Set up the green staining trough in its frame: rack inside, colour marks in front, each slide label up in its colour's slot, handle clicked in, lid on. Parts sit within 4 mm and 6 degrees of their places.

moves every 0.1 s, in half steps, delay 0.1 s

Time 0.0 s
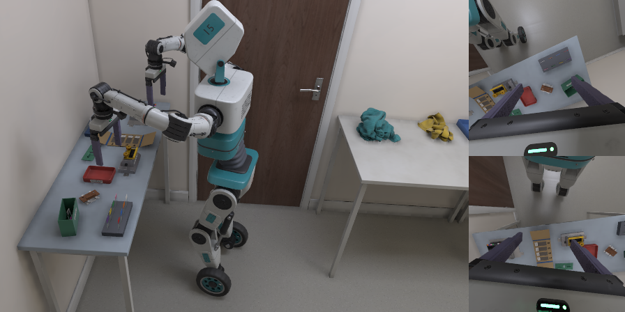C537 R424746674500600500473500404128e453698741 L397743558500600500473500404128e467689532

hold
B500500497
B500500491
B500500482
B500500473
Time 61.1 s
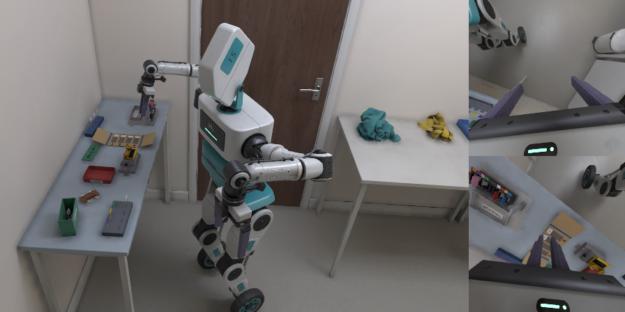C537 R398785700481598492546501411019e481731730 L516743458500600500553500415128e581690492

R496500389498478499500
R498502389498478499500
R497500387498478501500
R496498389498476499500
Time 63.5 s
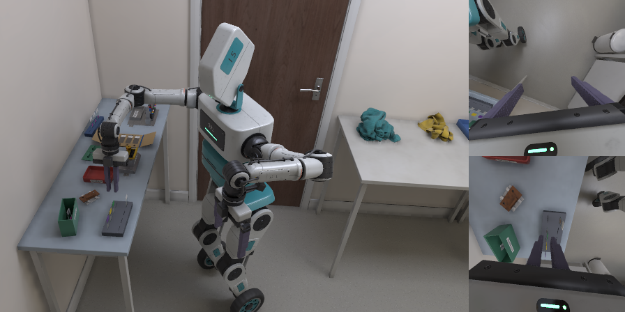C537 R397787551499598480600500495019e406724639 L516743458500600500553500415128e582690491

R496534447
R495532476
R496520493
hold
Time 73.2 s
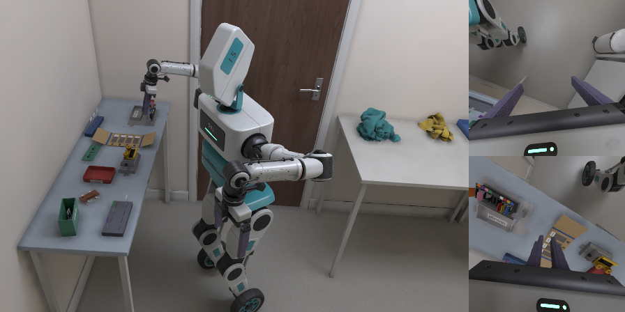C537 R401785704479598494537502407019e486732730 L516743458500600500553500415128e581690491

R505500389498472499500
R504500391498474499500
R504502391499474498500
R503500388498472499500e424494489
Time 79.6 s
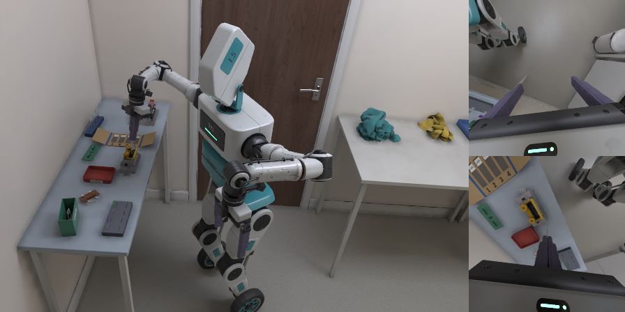C537 R404768623487598483579500438000e425720704 L516743458500600500553500415128e581690491

R496500609502524501500
R496500609502524501500
R496500607502524501500
R496502607502524499500
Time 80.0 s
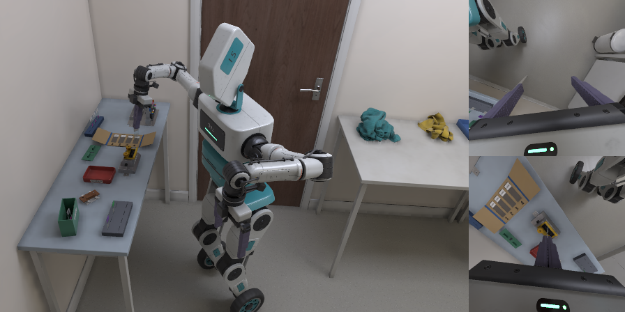C537 R403768648484598486566500425000e443727719 L516743458500600500553500415128e581690491

R496500609502524499500e575530530
R496500609500524500500e574532523
R494500609500526500500e572514518
R496500609502526501500e574492517
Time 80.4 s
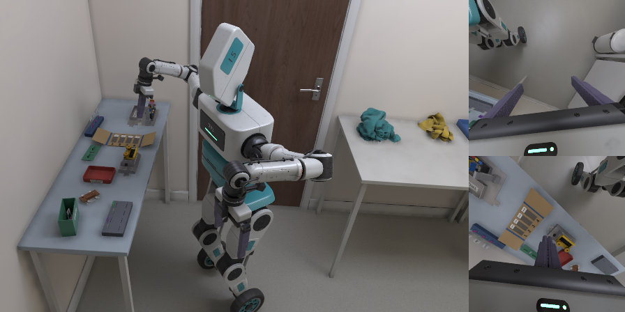C537 R403768672482598489551500414000e461734727 L516743458500600500553500415128e581690491

R496502609502524501500e569480512
R496500609502524501500e564476510
R496500609502524501500e553480505 Le499500502
R496498609502524501500e535494502
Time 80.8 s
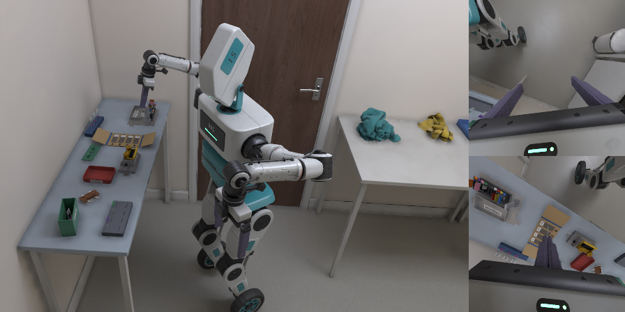C537 R402768697481598493533500406000e477730730 L516743458500600500553500415128e581690491

R494500609502524501500e529494500
R496502607502524501500e521500500
R496502607502526501500e515496500
R498506610502526501500e506500500
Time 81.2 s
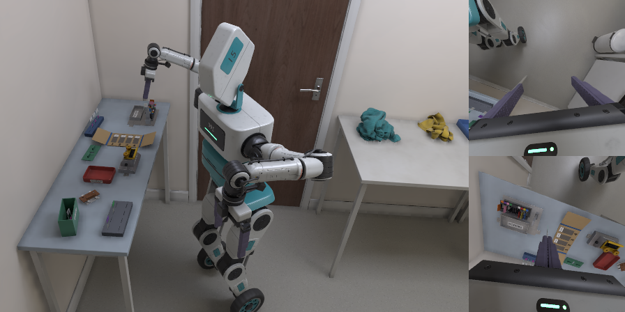C537 R401768721479598497515500401000e484729730 L516743458500600500553500415128e581689492

R496510607502524501500
R497520599502518501500
R497530584502510501500
R496542557502504501500
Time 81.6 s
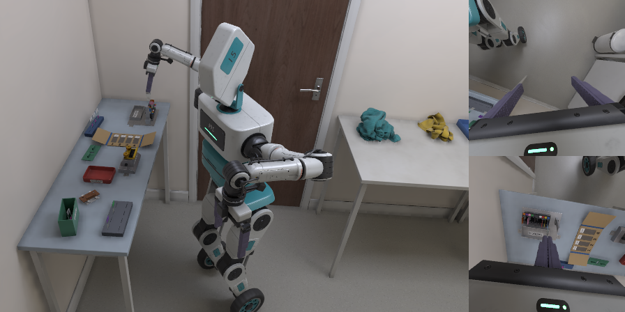C537 R400771744479598500499500400000e484729730 L516743458500600500553500415128e582689492

R496552530
R499554512
R499550504
R498534499
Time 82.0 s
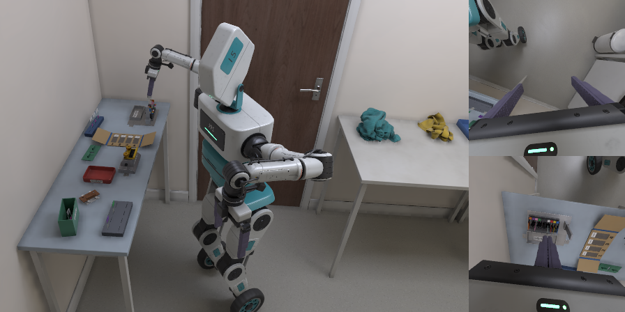C537 R400783750479598501498501400000e485730730 L516743458500600500553500415128e582689492

R499518498
R501508498
hold
hold
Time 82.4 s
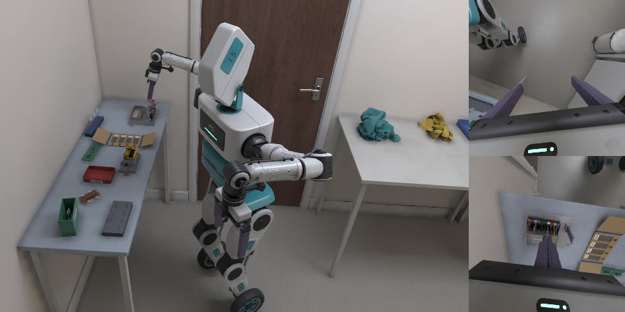C537 R400787750479598501499501400000e486732730 L516743458500600500553500415128e582689492

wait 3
R501508498
R501516498498500501500e502516499
R500528500e502518499
R500536500
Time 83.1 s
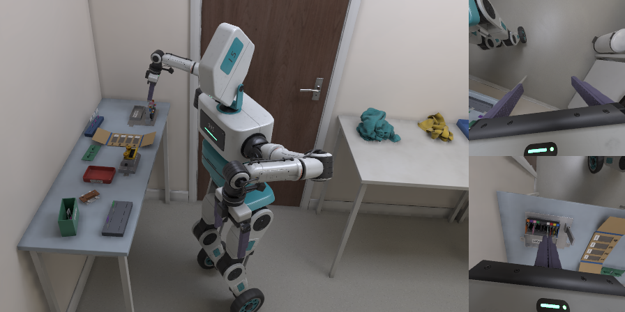C537 R400789750479598500499500400000e486733730 L516743458500600500553500415128e581689492

R500536500
R500530500500500500510
R500518500500500500509
R500506500
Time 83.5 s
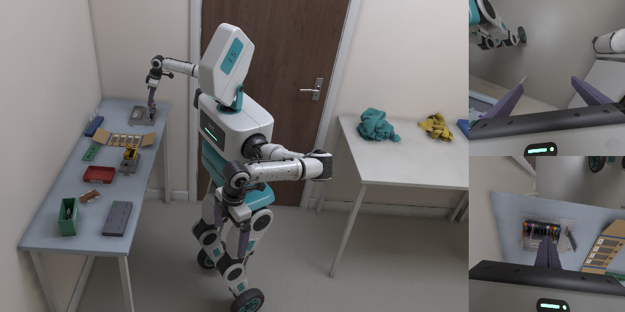C537 R400796750479598500499500400000e486735729 L516743458500600500553500415128e581689492

hold
hold
hold
hold
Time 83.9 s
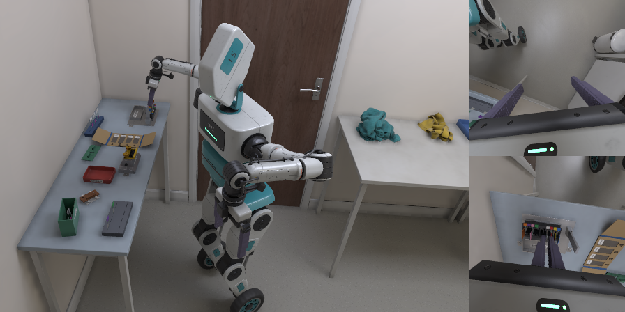C537 R400797750479598500499500400008e486735729 L516743458500600500553500415128e581689492

hold
R501480498500498500500
R500460494500494500511
R499454473500490500500
R500456450500484500500
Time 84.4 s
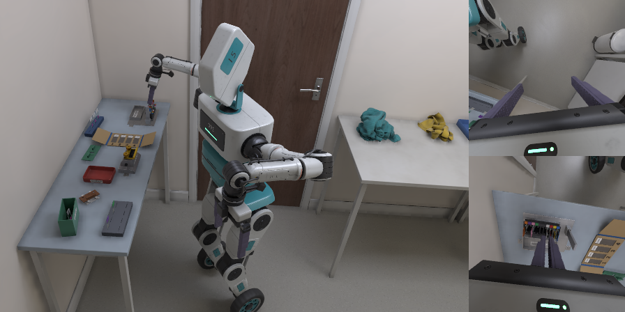C537 R400792749479598500501500400008e486734729 L516743458500600500553500415128e581689492

R499470425500480500500
R497484401500476500500e504504499
R496494391498474499500e498508499
R496500389498476499500e487502501
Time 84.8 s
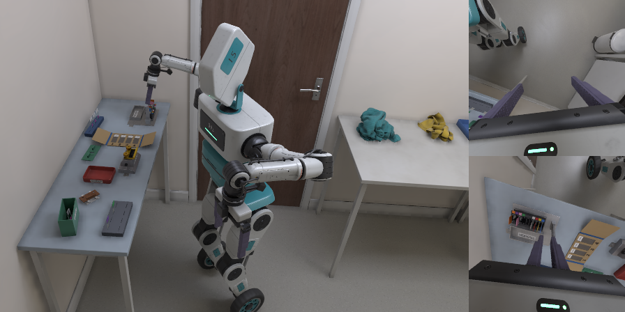C537 R400785733479598497516501401019e488733729 L516743458500600500553500415128e581689492

R496502389498476499500e481498501
R496500389498474499500e479500500
R498500389498474499500e471502500
R496500389500474500500
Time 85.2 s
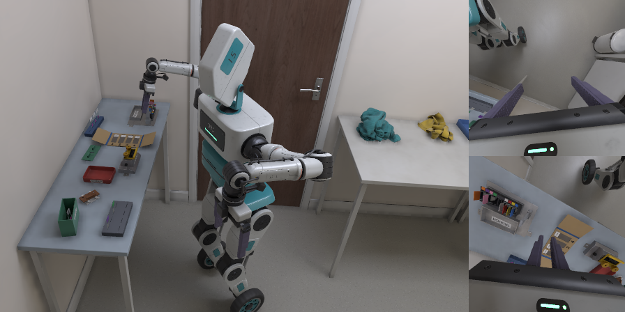C537 R399785708480598493534500406019e484733730 L516743458500600500553500415128e581689492

R498500389500474500500
R498500389498474499500
R498500391498476499500e436496492
R496500391498476499500e427498487
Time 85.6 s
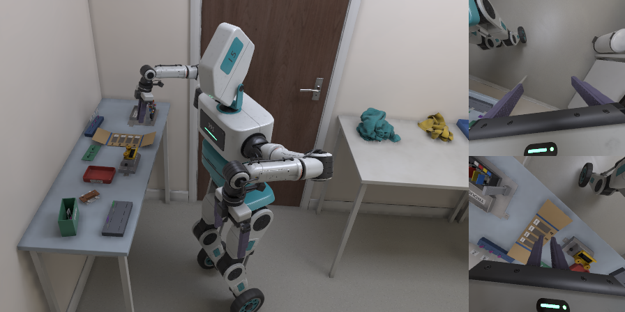C537 R399785684482598490552501415019e474731729 L516743458500600500553500415128e582689492

R496500389498474499500
R498500389498474499500
R498500389500474500500
R498500391500474500500
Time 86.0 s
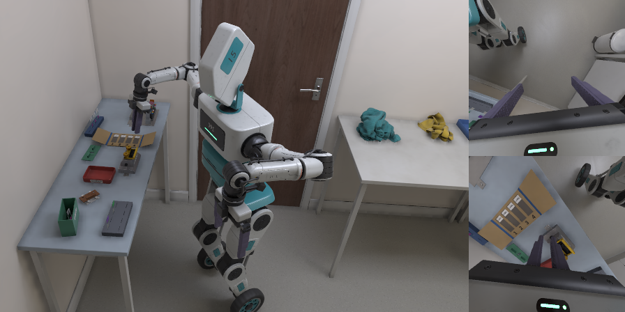C537 R398785659485598486568500426019e456729725 L516743458500600500553500415128e582689492

R498500391498474499500
R498498391498476499500
R498498391498476501500
R498500391498474501500
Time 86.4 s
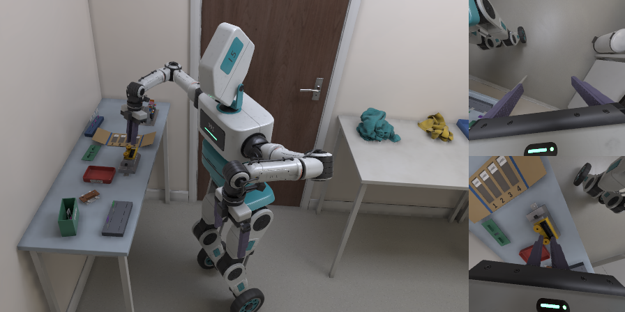C537 R398785634488598484581500441019e436726714 L516743458500600500553500415128e582689492

R498500389500474500500
R498500389500476500500e430486411
R498500391498476499500e442484413
R498498391498474501500
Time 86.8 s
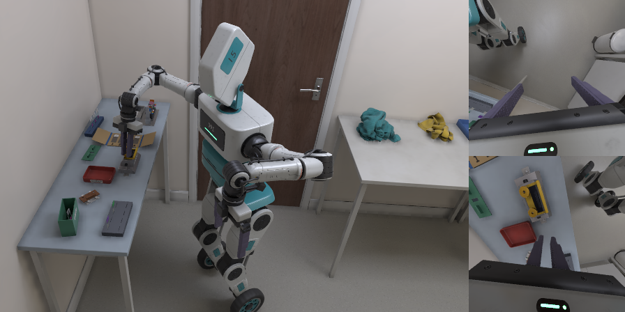C537 R398785610492598482591500458019e418724695 L516743458500600500553500415128e582689492

R498498391498474501500
R498500391500476500500
R498500391500476500500
R500502392498474501500
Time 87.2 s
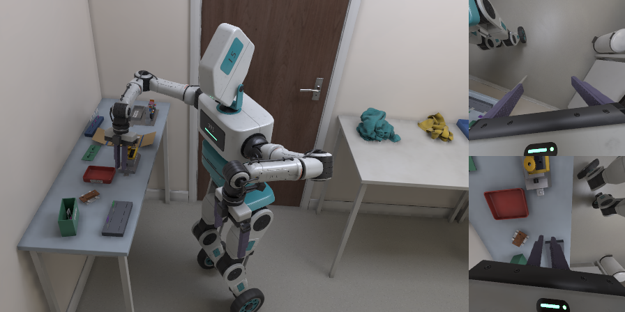C537 R397785585496598481597500476019e408722673 L516743458500600500553500415128e581689492

R497508393498474501500e489496401
R497514395499476502500e496498397
R496522403498484501500
R496532418498492501500
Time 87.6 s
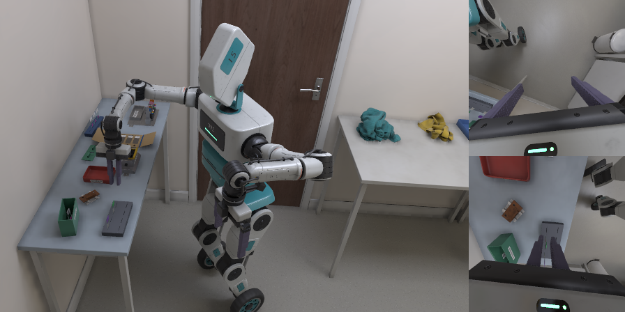C537 R397787561500598480600500496019e405722649 L516743458500600500553500415128e581690492

R496534449
R498530477
R498518493
hold
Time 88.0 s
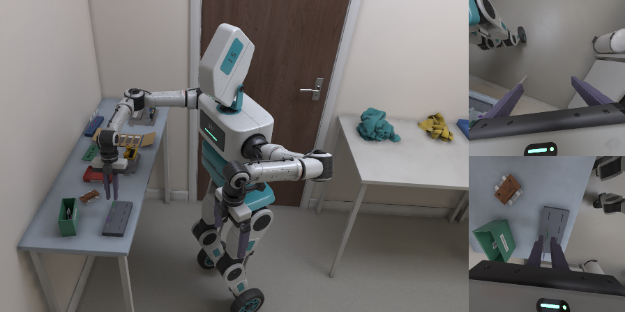C537 R397794549500598480600500499019e407726637 L516743458500600500553500415128e581690492

hold
R499500502
hold
hold
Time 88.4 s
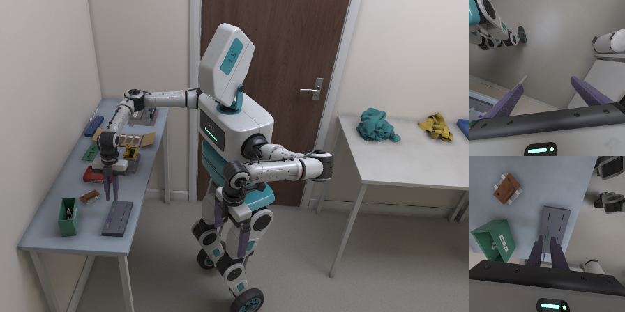C537 R397794549500598479600500499019e407726637 L516743458500600500553500415128e581690492

R500508500
R498518499
R498520499
R500516500
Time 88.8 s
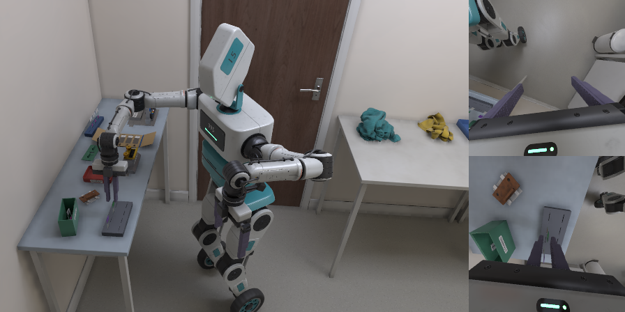C537 R397796549500598479600500499019e407727637 L516743458500600500553500415128e581690492

hold
R500502500
R500500500500500500481
hold
hold
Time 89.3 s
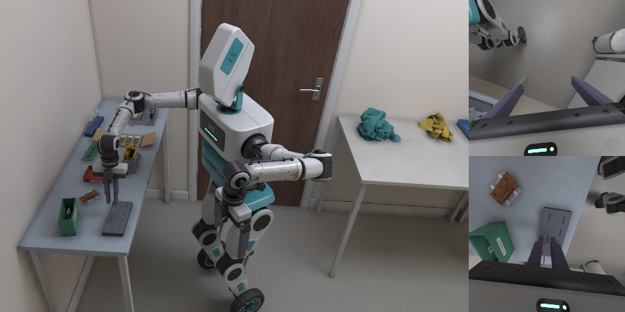C537 R397799549500598479600500499019e407728637 L516743458500600500553500415128e581690492

hold
hold
hold
hold
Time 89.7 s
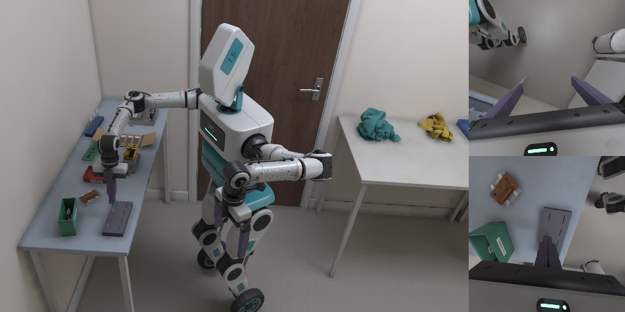C537 R397799549500598479600500499000e407728637 L516743458500600500553500415128e581690492

hold
R500482500
R500460500
R498436499500508500500
R499422502500514500500e501458502
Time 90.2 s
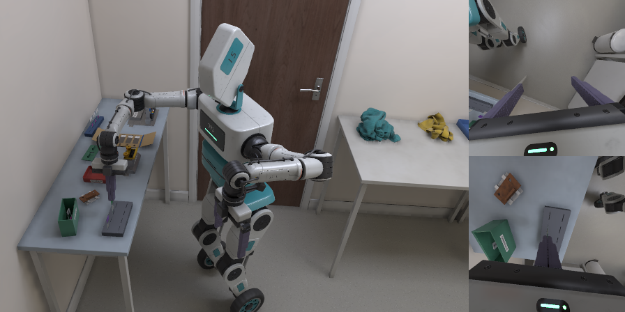C537 R396793549500598479600500498000e407727637 L516743458500600500553500415128e581690492

R501416504500516500500e502450499
R499420512500518500500
R500436535500518500500
R502454565501518498500
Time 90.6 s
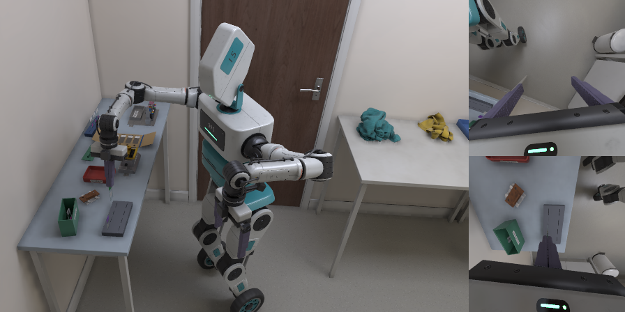C537 R396775551496598479599500485000e407717638 L516743458500600500553500415128e581689492

R501470590501520498500
R501482606500522500500
R502490611500522500500e508494604
R502496611502522499500
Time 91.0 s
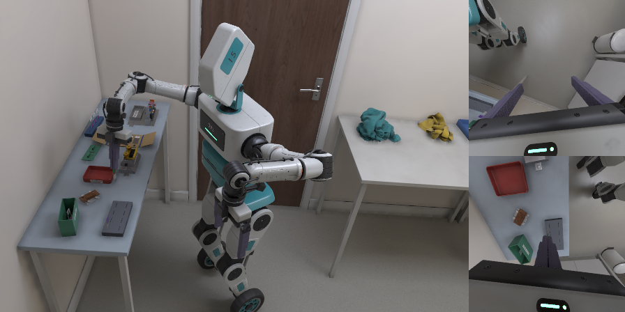C537 R396768572493598479595500469000e406714656 L516743458500600500553500415128e581689492

R502500611502522499500
R501502613501524498500
R501502613501524498500
R501500613502522499500
